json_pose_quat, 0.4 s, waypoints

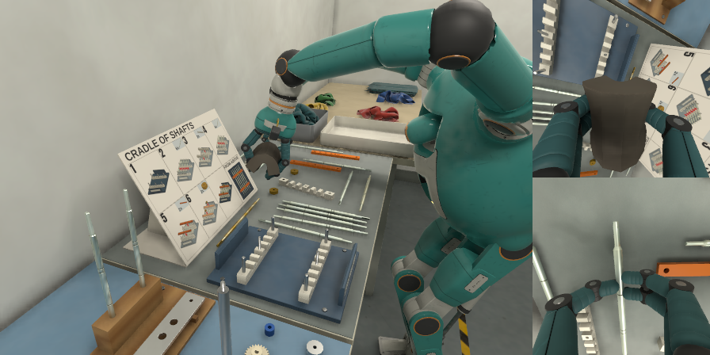R 588 -305 42, 2 -1 -100, -97 26 -2, 3, tips 0 -11 129, 12 8 130, -12 9 130. L 580 262 219, 27 0 -96, 96 0 27, 23, tips 0 21 145, 12 -19 147, -12 -19 147. Base. Camera 493 998 554, 9 -90 -43, -99 -11 1
{"right": {"position": [0.588, -0.305, 0.042], "rotation": [0.004, -0.609, 0.793, -0.009], "gripper": 0.003, "thumb": [0.000, -0.011, 0.129], "index": [0.012, 0.008, 0.130], "middle": [-0.012, 0.009, 0.130]}, "left": {"position": [0.580, 0.262, 0.219], "rotation": [0.095, 0.702, 0.699, 0.096], "gripper": 0.023, "thumb": [0.000, 0.021, 0.145], "index": [0.012, -0.019, 0.147], "middle": [-0.012, -0.019, 0.147]}, "base": [0.000, 0.000, 0.000]}

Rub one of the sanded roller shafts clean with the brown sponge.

{"right": {"position": [0.587, -0.310, 0.014], "rotation": [0.005, -0.609, 0.793, -0.008], "gripper": 0.000, "thumb": [0.000, 0.006, 0.117], "index": [0.012, -0.006, 0.123], "middle": [-0.012, -0.008, 0.117]}, "left": {"gripper": 0.020, "thumb": [0.000, 0.019, 0.145], "index": [0.012, -0.018, 0.146], "middle": [-0.012, -0.018, 0.147]}}
